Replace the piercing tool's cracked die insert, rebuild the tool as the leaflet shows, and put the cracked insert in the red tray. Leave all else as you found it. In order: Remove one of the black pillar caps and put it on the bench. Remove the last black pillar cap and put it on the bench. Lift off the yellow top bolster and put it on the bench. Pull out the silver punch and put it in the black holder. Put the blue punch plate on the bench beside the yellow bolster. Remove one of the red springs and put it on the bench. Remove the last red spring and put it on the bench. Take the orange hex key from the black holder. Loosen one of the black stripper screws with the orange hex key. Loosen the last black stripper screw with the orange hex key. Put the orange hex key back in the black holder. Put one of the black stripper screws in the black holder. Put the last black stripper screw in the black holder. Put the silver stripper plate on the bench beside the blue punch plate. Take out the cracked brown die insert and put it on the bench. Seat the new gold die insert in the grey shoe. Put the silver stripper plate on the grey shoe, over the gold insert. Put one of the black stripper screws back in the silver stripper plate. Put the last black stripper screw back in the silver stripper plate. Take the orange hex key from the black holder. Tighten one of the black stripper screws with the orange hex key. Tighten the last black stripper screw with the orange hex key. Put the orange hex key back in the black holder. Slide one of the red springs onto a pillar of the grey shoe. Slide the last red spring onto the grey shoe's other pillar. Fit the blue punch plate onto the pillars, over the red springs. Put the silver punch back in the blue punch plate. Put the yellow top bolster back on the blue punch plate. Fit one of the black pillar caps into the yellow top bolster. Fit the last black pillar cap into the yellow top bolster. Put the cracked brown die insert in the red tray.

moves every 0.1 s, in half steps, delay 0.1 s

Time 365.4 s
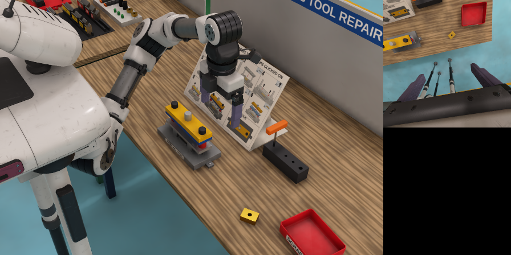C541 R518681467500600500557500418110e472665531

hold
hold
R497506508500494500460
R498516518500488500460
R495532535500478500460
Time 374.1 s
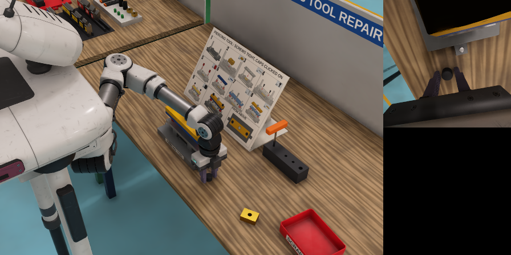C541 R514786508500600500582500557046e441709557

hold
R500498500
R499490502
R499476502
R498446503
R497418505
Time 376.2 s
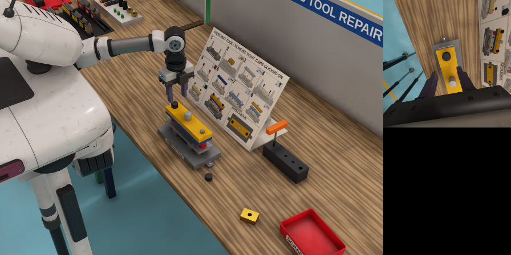C541 R485745566500600500582500557046e398698549

R495554511
R500542500
R500528500
hold
R500504500
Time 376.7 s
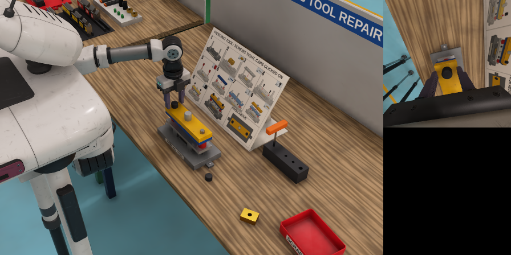C541 R484755568500600500582500557046e397702549

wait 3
R500500500500500500460
R500500500500500500460
R500500500500500500460
hold
R500500500500500500467
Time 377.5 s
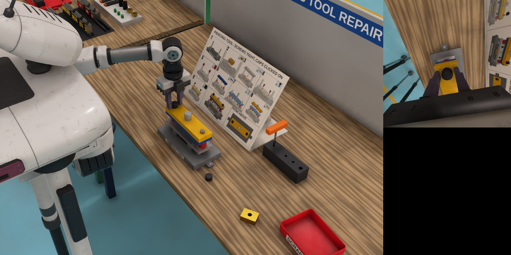C541 R484756568500600501582500557025e397703549

hold
R500498500
R500488500
R500472500
R501448498
R507438493
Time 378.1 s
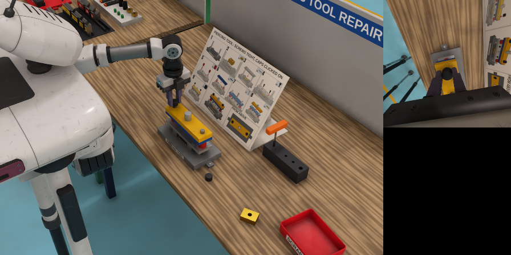C541 R484751568500600501582499557024e397700549

R520442478
R536454459
R555476438
R568496426
R574514417
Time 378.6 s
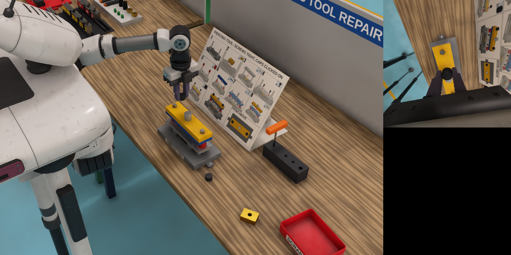C541 R495741557500600501582500557024e406693551

R574522417
R573524419e575506518
R573526419
R572536421
R568546423
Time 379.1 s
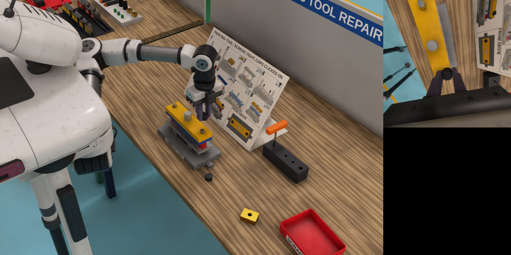C541 R511747538500600501582500557024e422693555

R563558429
R557570438
R547584450
R537592460
R524598473
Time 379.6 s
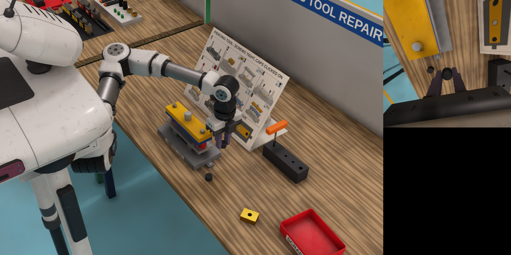C541 R527767521500600501582500557024e445701556

R514596483
R507582493
R503560499
R500538500
R500524500
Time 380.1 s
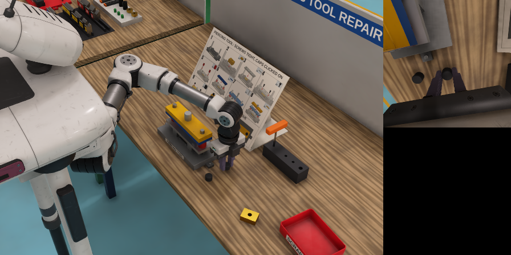C541 R529786519500600500582500557024e449710556

hold
R500506500
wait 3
R500500500
hold
hold
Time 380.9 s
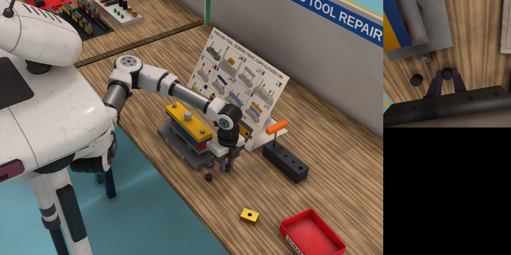C541 R529786519500600500583500556024e449710556

hold
R500500500500500500540
R500500500500500500540
R500500500500500500540
R500500500500500500540
R500500500500500500534
hold
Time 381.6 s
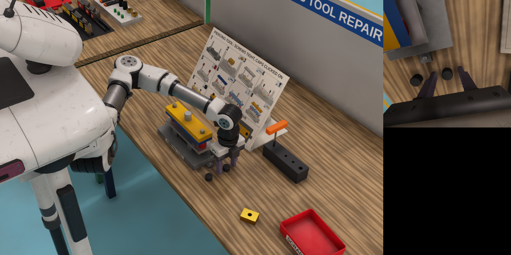C541 R529786519500600500583500557064e449710556

hold
hold
hold
R500492500
R500482500
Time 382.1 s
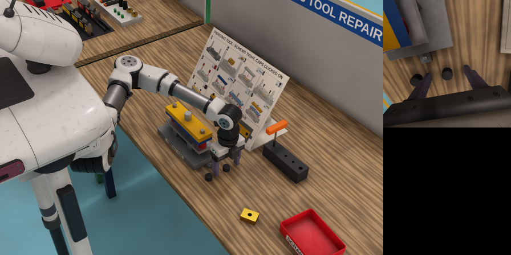C541 R529786519500600500583500557078e449710556

R499456502
R498432503
R489410512
R478402521
R465404534
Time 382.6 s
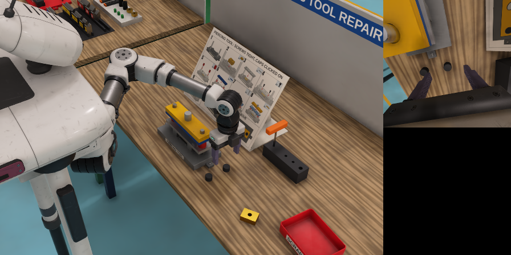C541 R527768521500600501582499557078e444701556

R454412542
R444422554
R438430562
R435440567
R431448569
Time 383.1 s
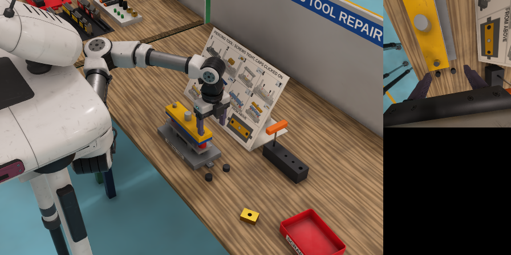C541 R513749535501600501582499557078e425692555

R430460571
R431474569
R445500555
R461526539
R479552520
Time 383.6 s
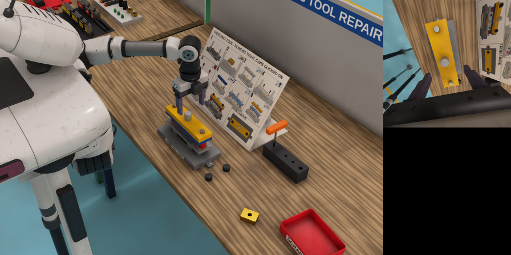C541 R497745550501600500582499557078e408694552

R492564509
R499564502
R500554500
R500540500
R500526500
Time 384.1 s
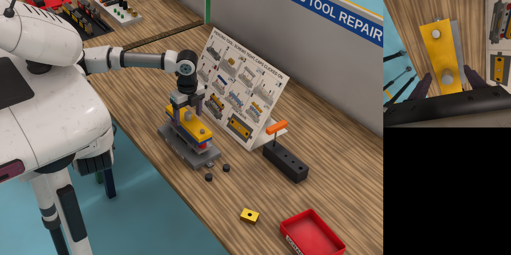C541 R496759551500600501582500557078e407700553

R500514500
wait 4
R500500500500500500460
R500500500500500500460
R500500500500500500460
hold
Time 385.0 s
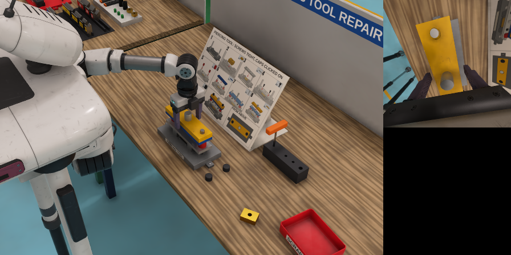C541 R496761551500600501582499557069e407701553

R500500500500500500460
R500500500500500500490
R500496500500500500490
R500486500500500500490
R500470500
R501448498
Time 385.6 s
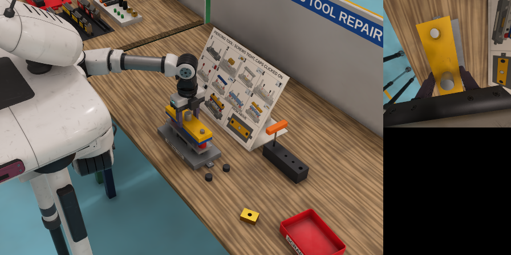C541 R496761551500600500582500557056e406700553

R501438498
R501438498
R500454500
hold
hold
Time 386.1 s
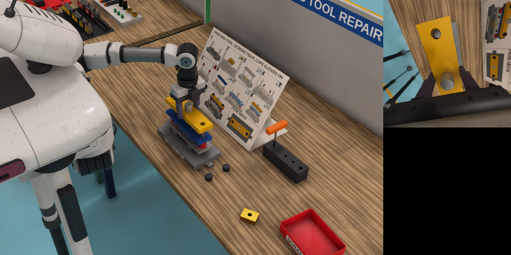C541 R496750551500600500582500557056e407696552

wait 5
R498488499
hold
hold
hold
R489490505
R478490511
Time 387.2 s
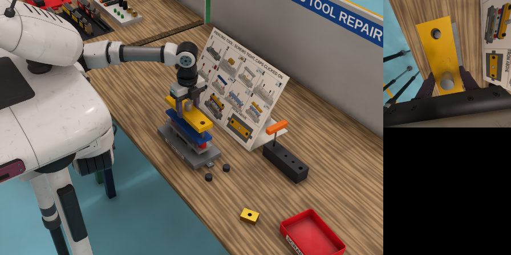C541 R496750551500600500582500557056e407696552

R456490525
R436490536
R417492550
R408492556
R404492558
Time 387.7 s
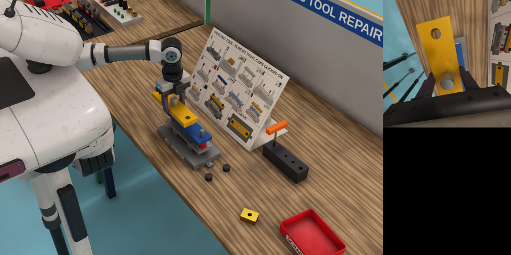C541 R479751561500600500583500556056e391699546

R404492558
R404494558
R404496558
R404504558
R407514557
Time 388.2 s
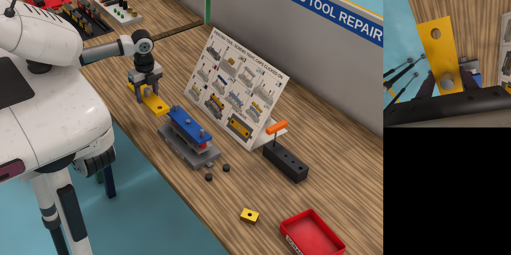C541 R455753576500600500583499556056e375702536

R412530554
R420544549
R431560540
R444574532
R464584521
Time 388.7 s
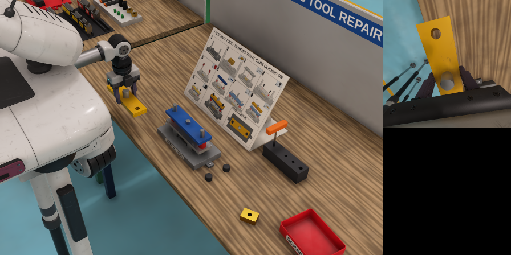C541 R437765587500600500583500556056e368709531

R479582512
R492566504
R498546499e501534498
R501526498e503522502
R501512498
